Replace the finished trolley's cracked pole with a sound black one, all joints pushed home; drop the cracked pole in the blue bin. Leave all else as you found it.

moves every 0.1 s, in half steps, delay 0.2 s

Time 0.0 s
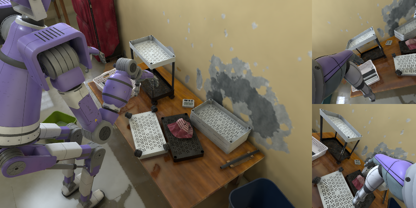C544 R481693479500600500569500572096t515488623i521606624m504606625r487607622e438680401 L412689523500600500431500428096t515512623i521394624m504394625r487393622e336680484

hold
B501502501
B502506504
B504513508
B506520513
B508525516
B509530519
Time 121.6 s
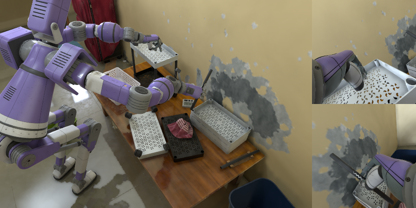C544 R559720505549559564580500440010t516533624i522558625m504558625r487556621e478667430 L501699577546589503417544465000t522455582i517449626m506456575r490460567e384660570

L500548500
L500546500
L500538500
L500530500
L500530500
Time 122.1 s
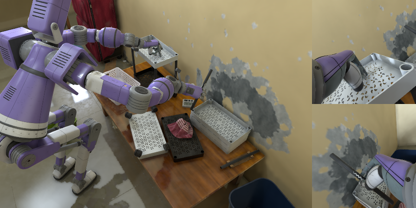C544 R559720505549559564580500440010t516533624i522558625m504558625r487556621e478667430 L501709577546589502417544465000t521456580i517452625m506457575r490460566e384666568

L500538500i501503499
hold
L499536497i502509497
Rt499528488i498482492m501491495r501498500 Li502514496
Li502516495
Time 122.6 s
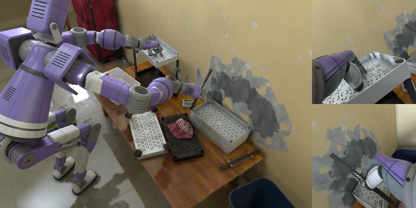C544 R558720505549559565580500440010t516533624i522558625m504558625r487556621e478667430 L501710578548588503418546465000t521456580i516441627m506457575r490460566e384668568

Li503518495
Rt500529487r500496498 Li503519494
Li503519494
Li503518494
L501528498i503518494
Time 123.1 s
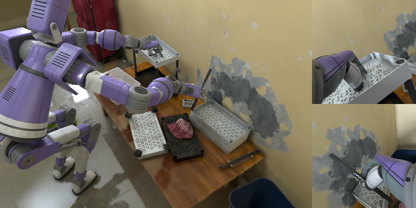C544 R558720505549559565580500440010t515533624i522558625m505558624r488556622e478667430 L501710578548588504418546465000t521456580i516445627m506457575r490460566e384669568

Rt500530487i498481492 L499512497i503516494
L498490499
L496468505i502510496
Rm500491496r501497499 L487452521499500504500
L466464548498500506500i499496502e470462534
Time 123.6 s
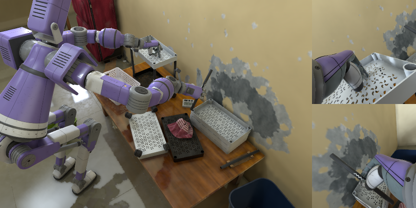C544 R559720505549559564580500440010t515533624i520558625m505558624r487556621e478667430 L501708577546589503417544465000t521456580i519460622m506457575r490460566e384667568

L448486576498500506500i499494502e457470543
L438500587498502508500i499494502
Rt501529487i500482492 L439500585496502507500
L439500585498502508500i500498501
L441504584498502508500
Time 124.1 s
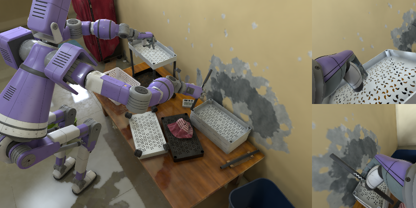C544 R559720505549559565580500440010t515533624i520558625m504558625r488556621e478667430 L490702594541591501415539465000t521457581i518455623m506457575r490460566e376660577

L446510577
L457520562499500504500i499498501
L477534532499500504500
L495542509
L502536501e506514494
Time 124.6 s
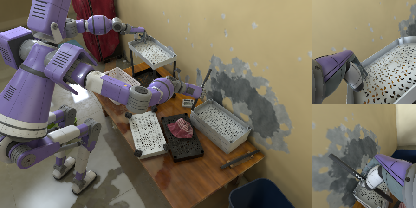C544 R558720505549559565580500440010t515533624i522558625m505558625r488556622e478667430 L476705613537593499413534465000t521456581i517453624m506457575r490460566e366661583

L500530500
L499534497
L499540497
L499540497i500499500
hold
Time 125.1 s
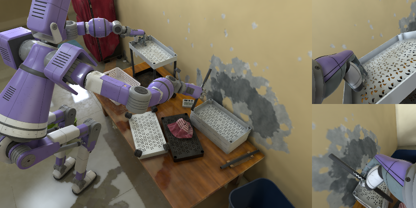C544 R558720505549559565580500440010t515533624i522558625m505558625r488556622e478667430 L476709613539592500414536465000t521456581i517451625m506457575r490460566e367664582

Li500501500
Rt502528488i498482492 Li500501500
hold
Li501506498
Li501506498
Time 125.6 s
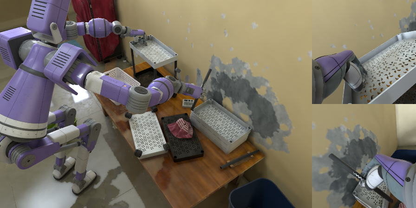C544 R558720505549559565580500440010t516533624i522558625m505558625r488556622e478667430 L476709614539592500414537465000t521456581i516446626m506457575r490460566e367665582

Li502510497
L498522493i502512496
L498500493i502513496
L500466494i502511496
L499426497i501507497
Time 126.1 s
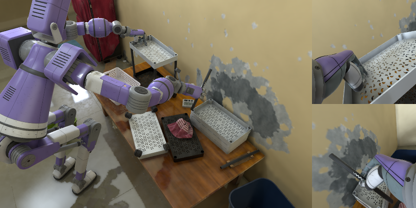C544 R558720505549559564580500440010t516533624i522558625m505558625r488556622e478667430 L476709613538592500413536465000t521456581i517450625m506457575r490460566e367664583

L485402489i500499500e473436519
L468410477i499494502e451432526
L447436464i499494503
L433466455
L438484459
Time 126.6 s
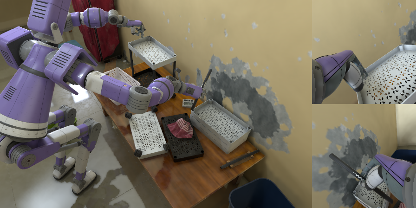C544 R559720505549559565580500440010t516533624i522558625m505558625r488556622e478667430 L471690610537593499413534465000t521456581i518454623m506457575r490460566e361652586

L454494466
L473498481
L490500492
hold
hold
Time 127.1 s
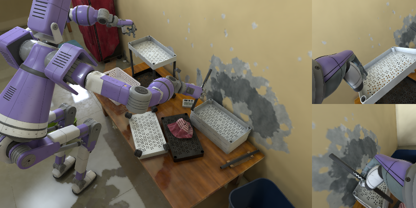C544 R559720505549559565580500440010t516533624i522558625m505558625r488556622e478667430 L459686602537593499413534465000t521456581i517452624m506457575r490460566e345647592

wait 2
B500499499
B501494494
B501486487
B502478480
B503472475
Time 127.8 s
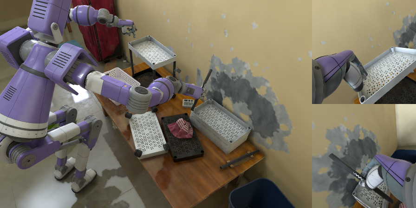C544 R559720504549559564579500439010t516533624i522558625m505558625r488556622e479667429 L460686601537593499413534465000t521456581i517452624m506457575r490460566e347647591

B503469472
B503468471
B503469472
B502474476
B502480481
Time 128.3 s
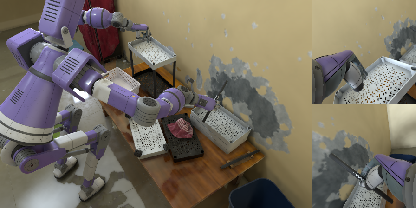C544 R575720477555559559574500432010t516533624i522558625m505558625r488556622e488667410 L486687583536593495410534473000t521456581i517452624m506457575r490460566e371647584

B501487487
hold
hold
B500500500
B500498498
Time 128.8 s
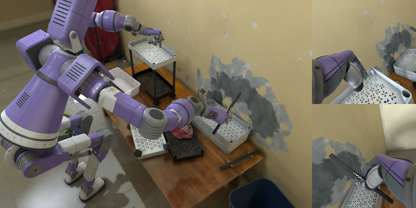C544 R584721459558559556569500428010t516533624i522558625m505558625r488556622e493667397 L501687569536593493408534479000t521456581i517452624m506457575r490460566e387647578

B501496496
B501495495
B501494495
B501493494
B501492493
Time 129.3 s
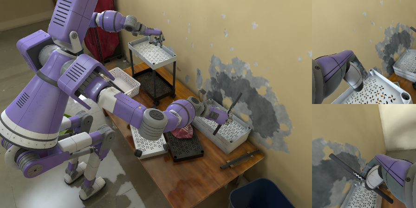C544 R585720456559559555569500427010t516533624i522558625m505558625r488556622e494667396 L503687568536593493408534480000t521456581i517452624m506457575r490460566e389647577

B501491492
B501491492
B501491492
B501490491
B501490490
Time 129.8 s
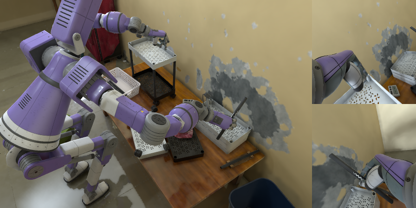C544 R589720448560559554567500426010t516533624i522558625m505558625r488556622e496667390 L510687562536593492408534482000t521456581i517452624m506457575r490460566e396647574

B501489490
Rt503529488i498481492 B501489490
B501489490
B501489490
B501489490
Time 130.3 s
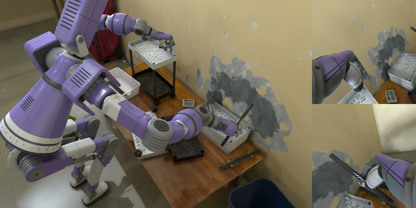C544 R593720437562559552564500423010t516533624i521558625m505558625r488556622e498667382 L518687554535593491407534485000t521456581i517452624m506457575r490460566e405647570

Rt502528488i500482492m500492496r500498500 B501489490
B501490490
B501490491
B501491491
B501491492
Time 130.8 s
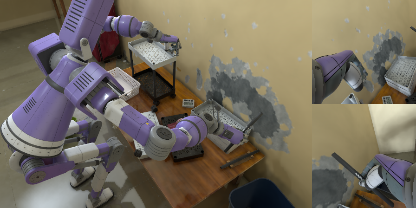C544 R597720426564559550561500421010t516533624i520559625m504557624r488555622e500667374 L526687545535593489407534489000t521456581i517452624m506457575r490460566e414647565

B501492493
Rt501527488r500497499 B501493494
B501494494
B500495495
B500495496
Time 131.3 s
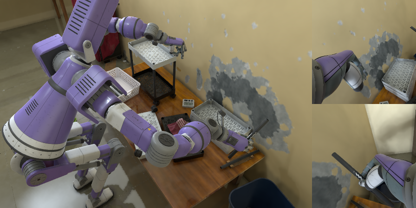C544 R600720417565559548559500419010t516533624i519559625m504557624r488555622e501667368 L532687538535593488406534491000t521456581i517452624m506457575r490460566e421647561

B500496496
hold
B501499499
hold
Rt500528488 B500499499
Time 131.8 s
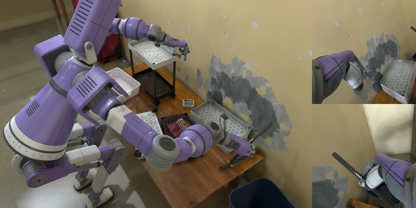C544 R601720412566559547558500418010t516533624i519559625m504557624r487554622e502667364 L536687534534593488406534493000t521456581i517452624m506457575r490460566e424647559

B500498498
B500497497
B500496497
B500496496
B501496496
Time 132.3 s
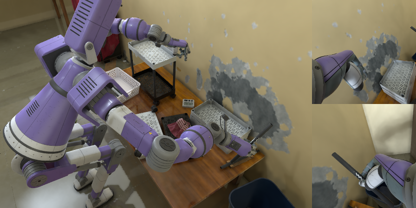C544 R601720410566559546557500418010t516533624i519559625m504557624r487554622e502667363 L537687533534593488406534493000t521456581i517452624m506457575r490460566e425647558

B501495495
B501495495
B500495496
B500496496
B500496497
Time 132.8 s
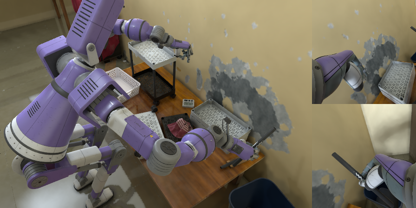C544 R603720405567559545556500417010t516533624i519559625m504557624r487554622e503667360 L540687528534593487406534495000t521456581i517452624m506457575r490460566e429647556

Rt499528488 B501497497
B501498498
hold
hold
R507510485503506497500 L488496492
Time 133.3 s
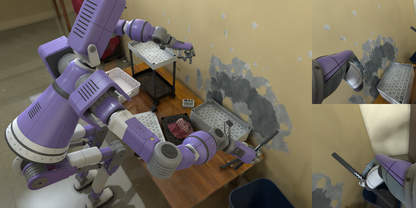C544 R604720401567559544555500417010t516533624i519559625m504557624r487554622e503667357 L542687525534593487406534496000t521456581i517452624m506457575r490460566e432647554

R517522468505512491500 L475492481
R528534452509518486500 L461488471
R538542443512524483500e491570520 L450484461
R543548434515528480500e483604532 L440480453
R539554424513530479500e478618549 L436480452
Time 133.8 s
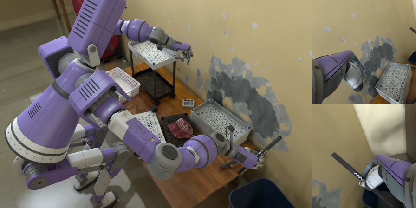C544 R607724395574553541549500413010t516533624i519559625m504557624r487554622e503671359 L538685522534593487406534496000t521456581i517452624m506457575r490460566e429647556

R539548426513528479500e482610568 L441482456
R536548430513528481500e491600592 L446482459
R526538447509522486500e502572591 L461488471
R516532465505516491500e508546580 L473492479
R507518484e507524551 L487498489
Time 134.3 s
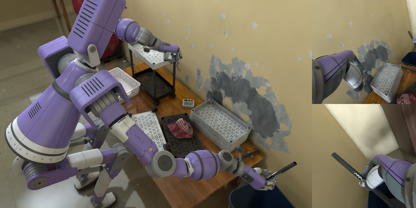C544 R619735376590534527527505404010t516533624i519559625m504557624r487554622e500698374 L522680510535593487406534496000t521456581i517452624m506457575r490460566e421645560

R503508497501504498500
R500498500501502498500
R500498500t498527488m501493497 L500500500
R500500500
R502510501e499518510 L500510500e505536504
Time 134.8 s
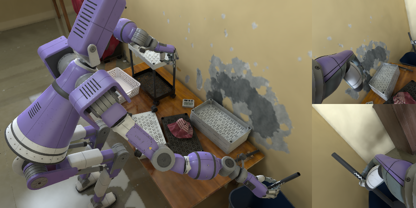C544 R621740372593530521520506402010t516533624i519559625m504557624r487554622e501704385 L518679508534593487406534496000t521456581i517452624m506457575r490460566e419644560

R502526501e494544517 L502526501e511584506
R499542502e493566521 L502544501e516616507
R500550500e494570525 L502552501e518624504
R500554500e498566531 L502554501e517618499
R502548501t500528488e500562527 L500548500e515598499
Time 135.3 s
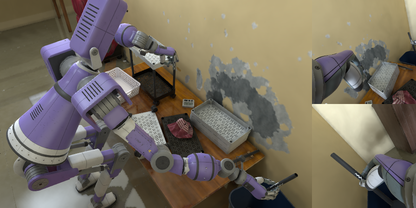C544 R621745372593530521520507402010t515533624i519558625m505557625r487555622e500712388 L519685508534593487406534496000t521456581i517452624m506457575r490460566e421659561

R500540500e497558522 L500540500e515584499
R500534500e498554520 L500536500500500500500e515576499
R499538502e499554523 L500538500e514576496
R500536500e500550527 L498538499e515576494
R501534498e504546533 L499536497e514578490
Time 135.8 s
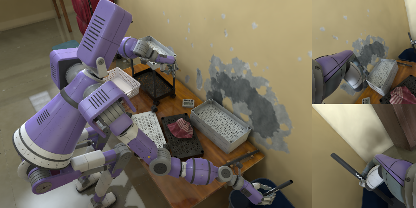C544 R621757372593530521520506402010t515533624i519558625m505557625r487555622e500728394 L519697508534593487406534496000t521456581i517452624m506457575r490460566e425684561

R500532500e503544537 L499532497e517578487
R500520500e503532535 L500520500e516566482
R498508499e504514527 L500510500e509540484
Re502502513 Le502514492
hold
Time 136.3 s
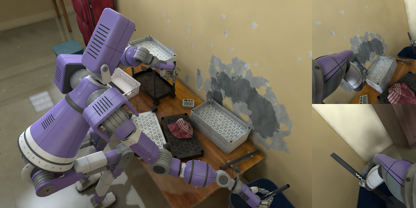C544 R621766372593530521520507402010t515533624i519558625m505557625r487555622e500740402 L518705507534593486406534496000t521456581i517452624m506457575r490460566e429704558

hold
L500500500
Rt500515495i501491496m500496498r500498499
Rt499500500i500499500m500499500r500499500
Rt500499500i500501500m500501500r500501500
Rt500499500i499502500m500502500r500502500
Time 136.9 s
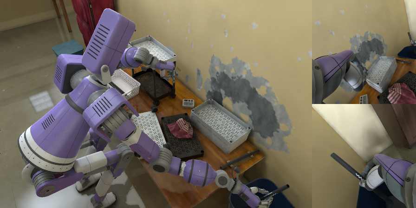C544 R621766372593530521520507402010t515533624i520559625m505558625r487555622e500740404 L518705507534593487406534496000t521456581i517452624m506457575r490460566e430706557

Rt500499500i499502500m500503500r500503500
Rt500498500i500503500m500503500r500503500
Rt500493500i500508500m500509500r501508499
Rt500488500i501514500m500514500r501513499
Rt500490500i501511500
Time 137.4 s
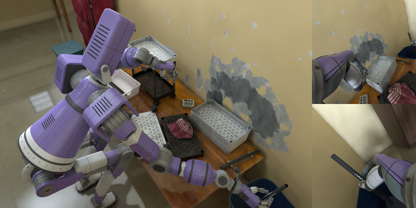C544 R621766372593530521520507402016t515530624i519562625m505561625r487558622e500740404 L518705507534593487406534496000t521456581i517452624m506457575r490460566e430706557

Rr500511500
Ri501502500
hold
hold
hold
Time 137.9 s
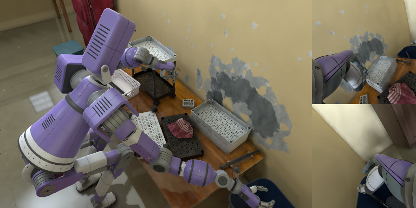C544 R621766372593530521520507402041t515518624i520575625m505575625r488574621e500740404 L518705507534593487406534496000t521456581i517452624m506457575r490460566e430706557

hold
hold
hold
R490480497
R477456493
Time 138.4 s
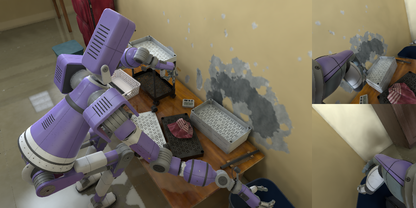C544 R621766372593530521520507402042t515518624i521575625m505575625r488575621e500740404 L518705507534593487406534496000t521456581i517452624m506457575r490460566e430706557

R463432490
R454416491
R451406490
R451406490e460504449
R451404490e467498452
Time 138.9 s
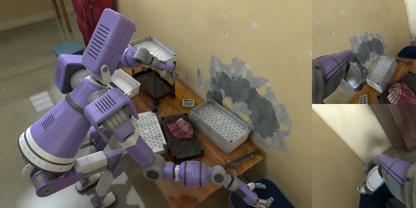C544 R614752370593530521520507402042t515518624i521575625m505575625r488576621e491744396 L518705507534593487406534496000t521456581i517452624m506457575r490460566e430706557

R453410491e476496458
R463428490e485494470
R475452492e492494479
R487474494
hold
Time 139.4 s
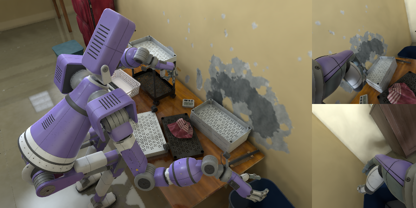C544 R602730368593530521520507402042t515518624i521575625m505575625r488576621e483744385 L518705507534593487406534496000t521456581i517452624m506457575r490460566e430706557

R501498498
hold
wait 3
R501500498
hold
hold
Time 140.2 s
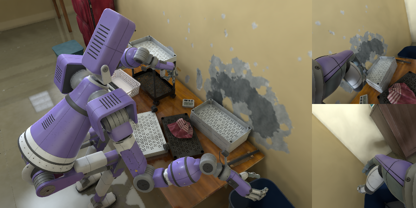C544 R600726367593530521520507402042t515518624i521575625m505575625r488576621e483744384 L518705507534593487406534496000t521456581i517452624m506457575r490460566e430706557

hold
hold
hold
hold
hold
